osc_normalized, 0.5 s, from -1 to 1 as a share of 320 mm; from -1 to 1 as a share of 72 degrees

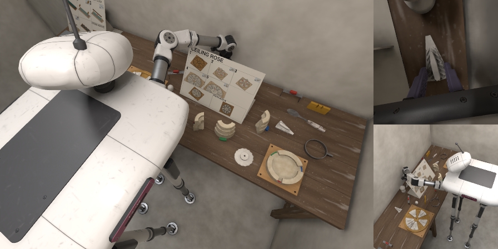R 838 -38 30, -1 14 -99, 100 5 0, 34. Base. Camera 29 -345 965, 36 29 -89, 50 -86 -7

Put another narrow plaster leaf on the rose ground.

[0.000, 0.000, 0.000, 0.000, 0.000, 0.000, 1.00, 0.000, 0.000, 0.000]
